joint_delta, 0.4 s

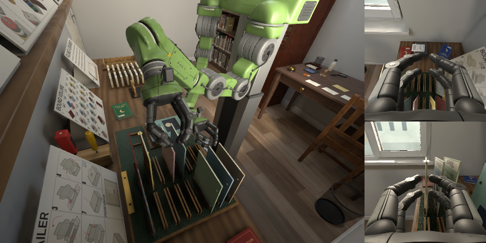R joints -50 -14 49 58 100 -46 14, 332 355 183, 0 100 0, 100 0 2, 14, tips 19 -15 146, 18 15 146, -18 15 147, -18 -14 146. L joints 11 26 70 38 71 142 -97, 556 483 415, 0 77 -64, 100 0 0, 13, tips 18 15 147, 18 -14 147, -18 -15 146, -18 15 147. Torso joints 723. Base. Camera 655 717 695, -33 -67 -66, -91 40 5

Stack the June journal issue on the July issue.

R457610446429502551464501t500500500i500500500m500500500r500500500 L500500500499499501500501t500500500i500500500m500500501r500500500 B500500500
